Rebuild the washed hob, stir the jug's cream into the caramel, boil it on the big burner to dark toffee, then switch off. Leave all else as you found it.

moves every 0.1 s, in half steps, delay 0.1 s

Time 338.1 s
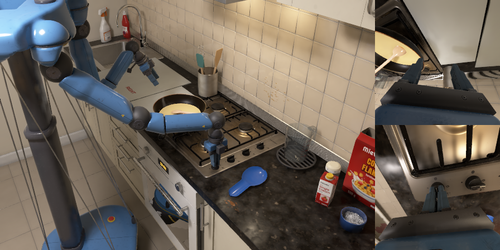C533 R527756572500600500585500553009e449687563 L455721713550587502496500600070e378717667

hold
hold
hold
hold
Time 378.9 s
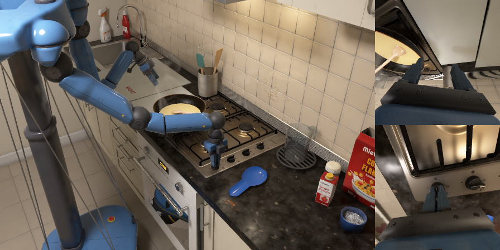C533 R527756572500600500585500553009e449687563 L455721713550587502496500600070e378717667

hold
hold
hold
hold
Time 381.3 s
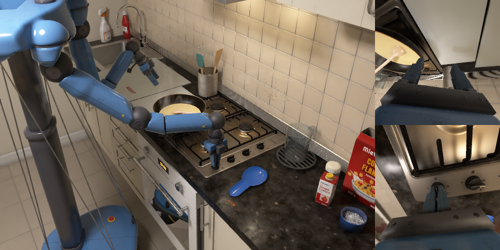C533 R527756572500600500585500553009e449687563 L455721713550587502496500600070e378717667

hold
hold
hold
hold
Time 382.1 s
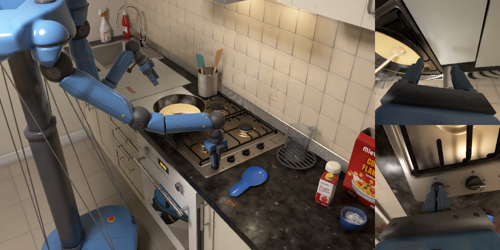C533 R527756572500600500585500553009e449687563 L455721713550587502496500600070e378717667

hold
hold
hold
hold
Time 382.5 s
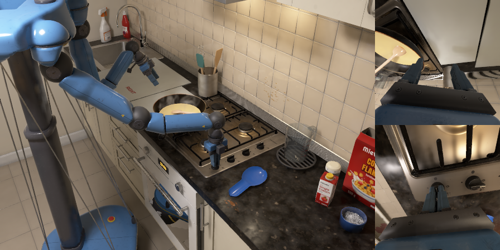C533 R527756572500600500585500553009e449687563 L455721713550587502496500600070e378717667

hold
hold
hold
hold
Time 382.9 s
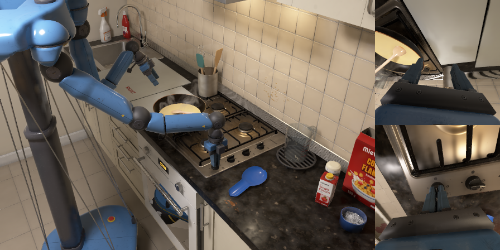C533 R527756572500600500585500553009e449687563 L455721713550587502496500600070e378717667

hold
hold
hold
hold
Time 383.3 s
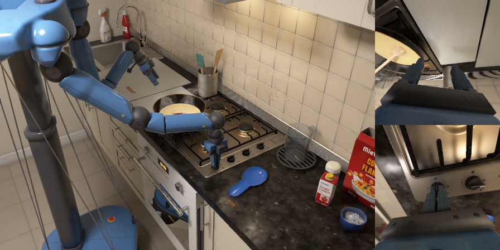C533 R527756572500600500585500553009e449687563 L455721713550587502496500600070e378717667

hold
hold
hold
hold
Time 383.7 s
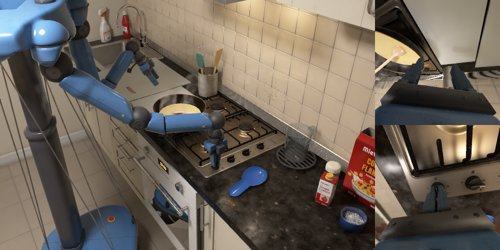C533 R527756572500600500585500553009e449687563 L455721713550587502496500600070e378717667

hold
hold
hold
hold
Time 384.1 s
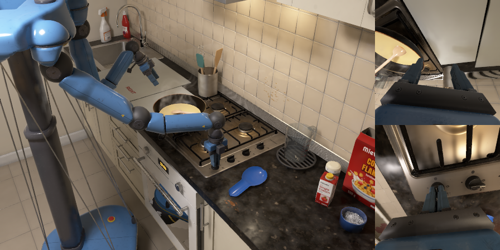C533 R527756572500600500585500553009e449687563 L455721713550587502496500600070e378717667

hold
hold
hold
hold
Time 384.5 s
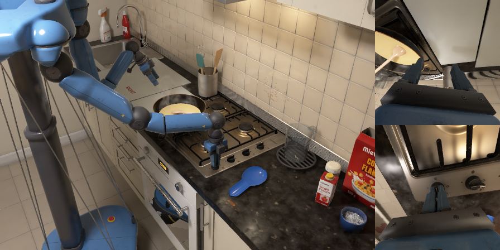C533 R527756572500600500585500553009e449687563 L455721713550587502496500600070e378717667

hold
hold
hold
hold
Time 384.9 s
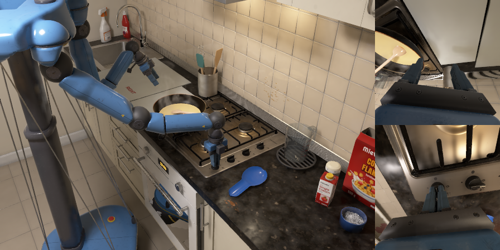C533 R527756572500600500585500553009e449687563 L455721713550587502496500600070e378717667

hold
hold
hold
hold
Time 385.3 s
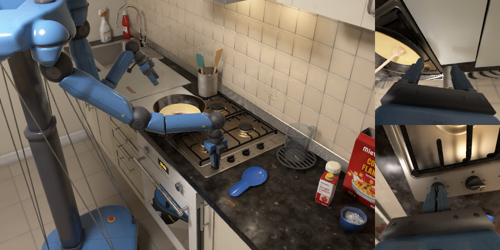C533 R527756572500600500585500553009e449687563 L455721713550587502496500600070e378717667

hold
hold
hold
hold
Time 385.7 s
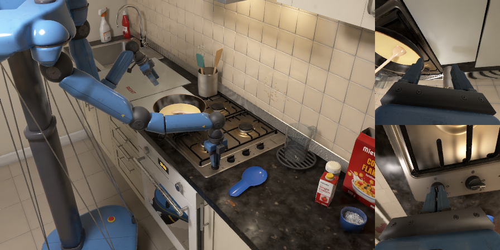C533 R527756572500600500585500553009e449687563 L455721713550587502496500600070e378717667

hold
hold
hold
hold
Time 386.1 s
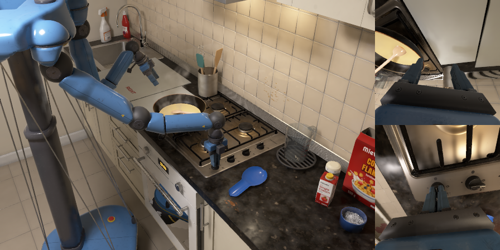C533 R527756572500600500585500553009e449687563 L455721713550587502496500600070e378717667

hold
hold
hold
hold
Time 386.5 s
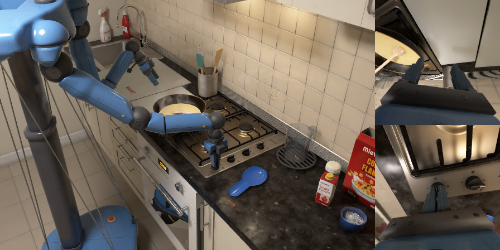C533 R527756572500600500585500553009e449687563 L455721713550587502496500600070e378717667

hold
hold
hold
hold
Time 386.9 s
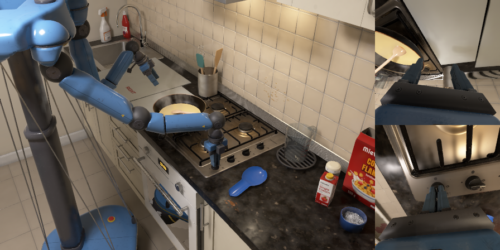C533 R527756572500600500585500553009e449687563 L455721713550587502496500600070e378717667

hold
hold
hold
hold
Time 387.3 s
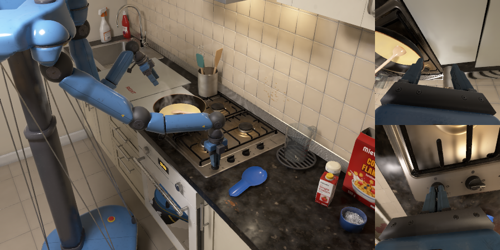C533 R527756572500600500585500553009e449687563 L455721713550587502496500600070e378717667

hold
hold
hold
hold
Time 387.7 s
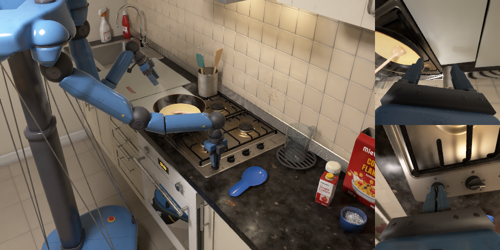C533 R527756572500600500585500553009e449687563 L455721713550587502496500600070e378717667

hold
hold
hold
hold
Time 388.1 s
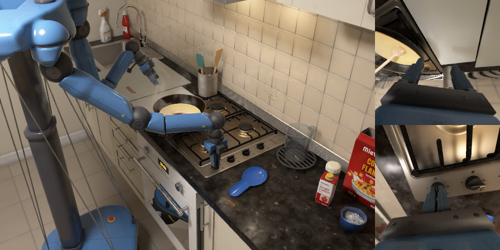C533 R527756572500600500585500553009e449687563 L455721713550587502496500600070e378717667

hold
hold
hold
hold
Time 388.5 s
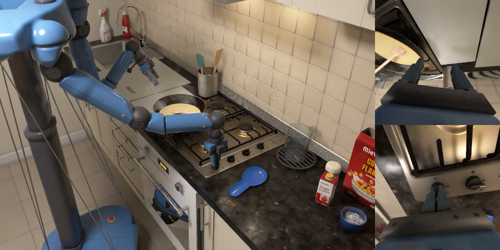C533 R527756572500600500585500553009e449687563 L455721713550587502496500600070e378717667

hold
hold
hold
hold
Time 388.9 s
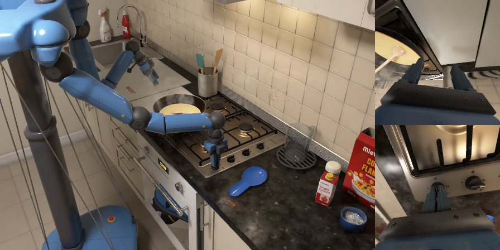C533 R527756572500600500585500553009e449687563 L455721713550587502496500600070e378717667

hold
hold
hold
hold
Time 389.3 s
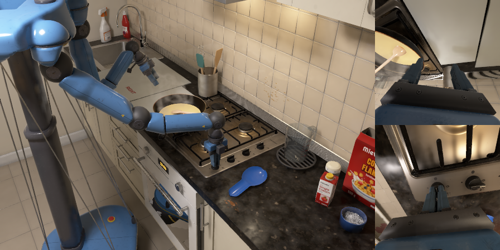C533 R527756572500600500585500553009e449687563 L455721713550587502496500600070e378717667

hold
hold
hold
hold
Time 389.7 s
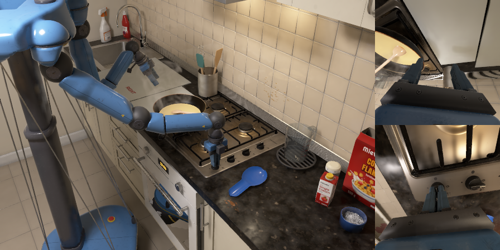C533 R527756572500600500585500553009e449687563 L455721713550587502496500600070e378717667

hold
hold
hold
hold
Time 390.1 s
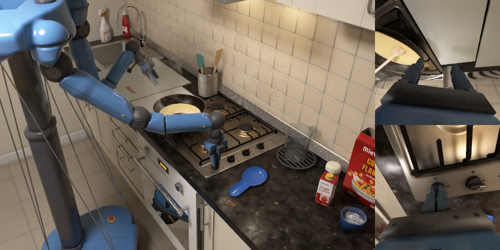C533 R527756572500600500585500553009e449687563 L455721713550587502496500600070e378717667

hold
hold
hold
hold
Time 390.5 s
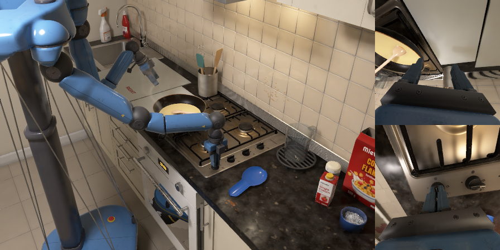C533 R527756572500600500585500553009e449687563 L455721713550587502496500600070e378717667

hold
hold
hold
hold
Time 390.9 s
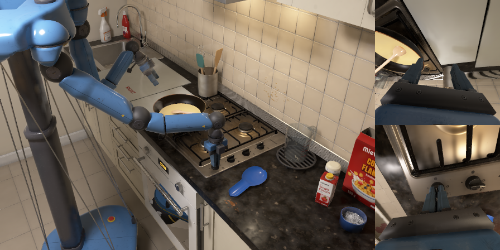C533 R527756572500600500585500553009e449687563 L455721713550587502496500600070e378717667

hold
hold
hold
hold
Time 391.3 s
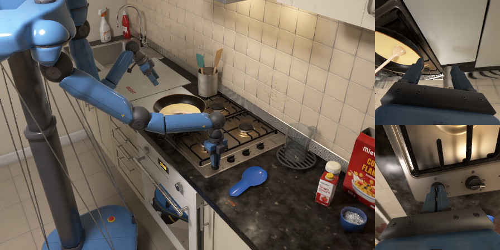C533 R527756572500600500585500553009e449687563 L455721713550587502496500600070e378717667

hold
hold
hold
hold
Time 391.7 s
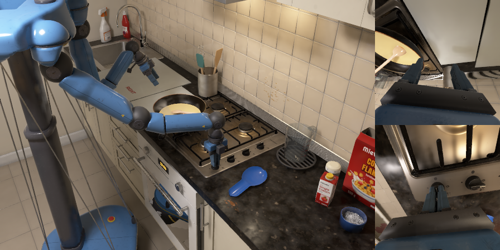C533 R527756572500600500585500553009e449687563 L455721713550587502496500600070e378717667

hold
hold
hold
hold
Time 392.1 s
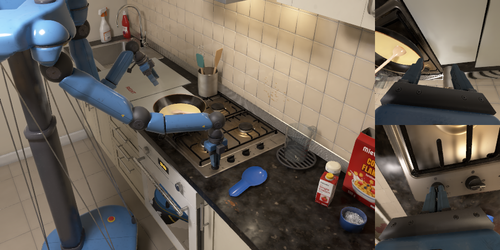C533 R527756572500600500585500553009e449687563 L455721713550587502496500600070e378717667

hold
hold
hold
hold
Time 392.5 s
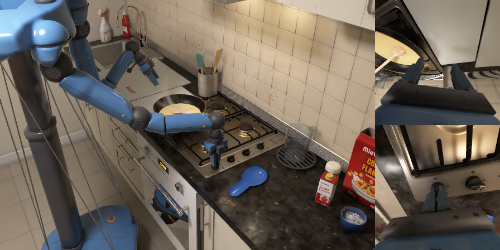C533 R527756572500600500585500553009e449687563 L455721713550587502496500600070e378717667

hold
hold
hold
hold
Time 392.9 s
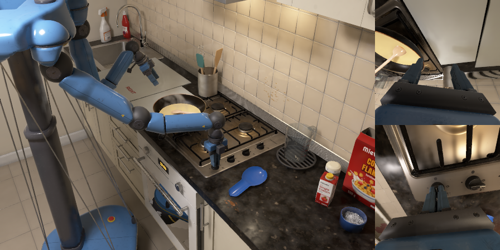C533 R527756572500600500585500553009e449687563 L455721713550587502496500600070e378717667

hold
hold
hold
hold
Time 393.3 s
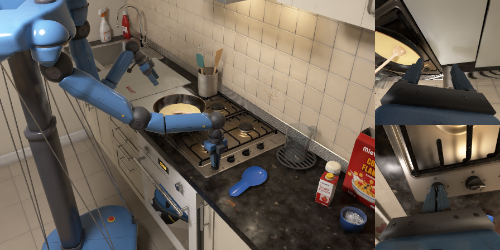C533 R527756572500600500585500553009e449687563 L455721713550587502496500600070e378717667

hold
hold
hold
hold
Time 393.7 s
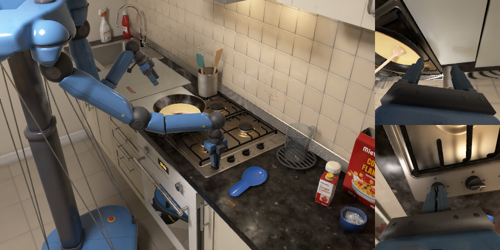C533 R527756572500600500585500553009e449687563 L455721713550587502496500600070e378717667

hold
hold
hold
hold
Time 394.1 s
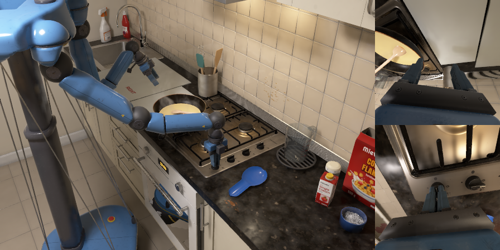C533 R527756572500600500585500553009e449687563 L455721713550587502496500600070e378717667

hold
hold
hold
hold
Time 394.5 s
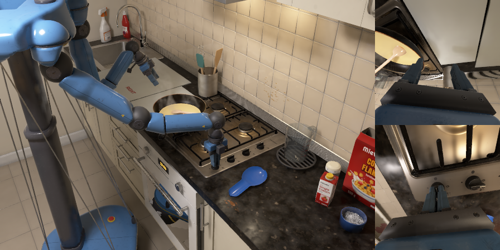C533 R527756572500600500585500553009e449687563 L455721713550587502496500600070e378717667

hold
hold
hold
hold
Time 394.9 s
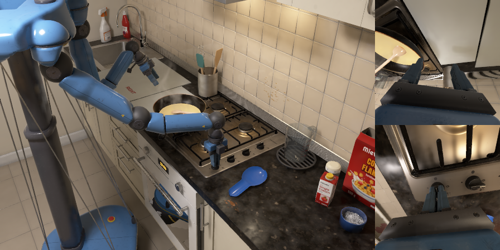C533 R527756572500600500585500553009e449687563 L455721713550587502496500600070e378717667

hold
hold
hold
hold
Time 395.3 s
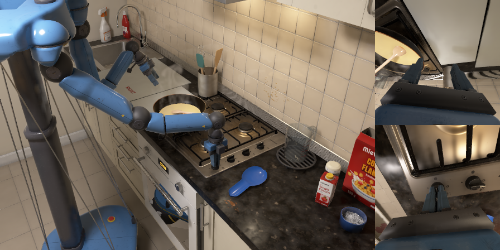C533 R527756572500600500585500553009e449687563 L455721713550587502496500600070e378717667

hold
hold
hold
hold
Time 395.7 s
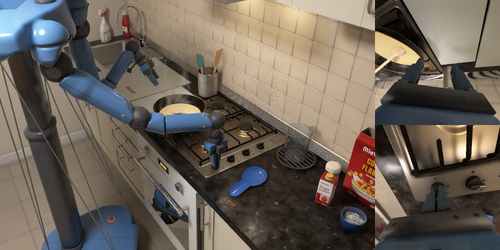C533 R527756572500600500585500553009e449687563 L455721713550587502496500600070e378717667

hold
hold
hold
hold
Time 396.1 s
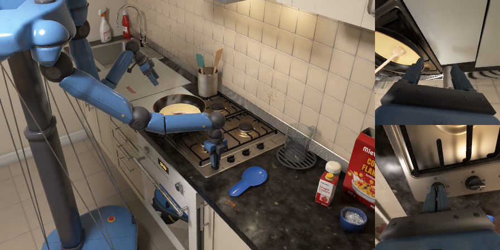C533 R527756572500600500585500553009e449687563 L455721713550587502496500600070e378717667

hold
hold
hold
hold
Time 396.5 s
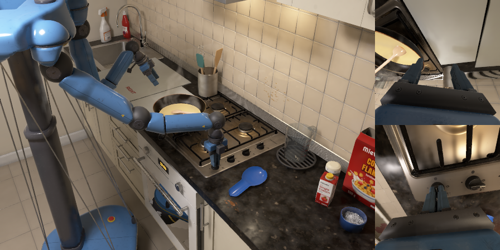C533 R527756572500600500585500553009e449687563 L455721713550587502496500600070e378717667

hold
hold
hold
hold
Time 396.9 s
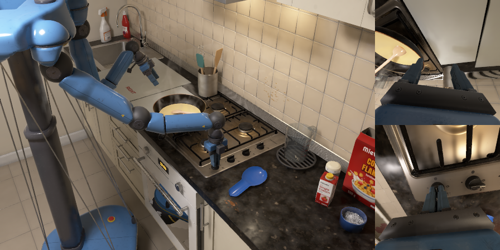C533 R527756572500600500585500553009e449687563 L455721713550587502496500600070e378717667

hold
hold
hold
hold
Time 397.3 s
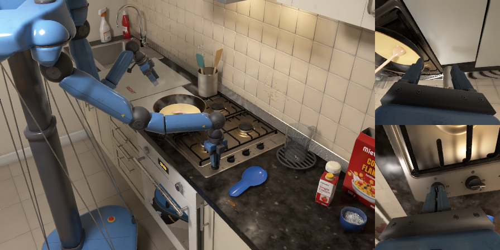C533 R527756572500600500585500553009e449687563 L455721713550587502496500600070e378717667

hold
hold
hold
hold
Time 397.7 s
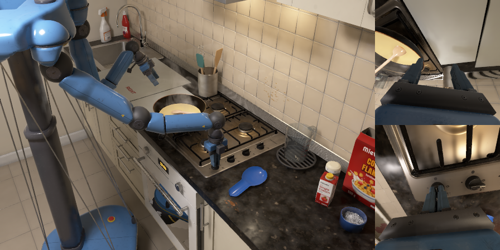C533 R527756572500600500585500553009e449687563 L455721713550587502496500600070e378717667

hold
hold
hold
hold
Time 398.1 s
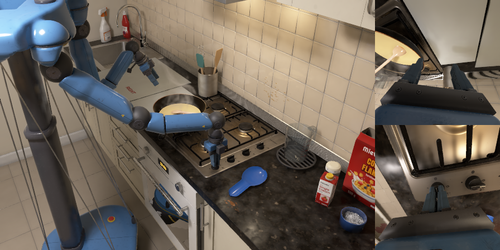C533 R527756572500600500585500553009e449687563 L455721713550587502496500600070e378717667

hold
hold
hold
hold
